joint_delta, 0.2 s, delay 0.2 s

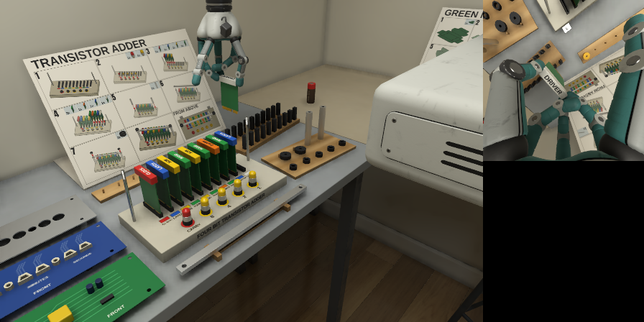R joints 7 51 75 5 56 -14, 697 -62 180, -4 8 -100, 100 6 -3, 37, tips 0 -60 148, 111 -36 129, 7 8 142, -6 8 142, 16 5 117. Torso joints 783. Base. Camera 29 490 441, 64 -58 -50, -69 -72 -4

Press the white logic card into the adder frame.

R435413655513445572485t500524497i500500500m489486488r510486488l500500499 B500500500
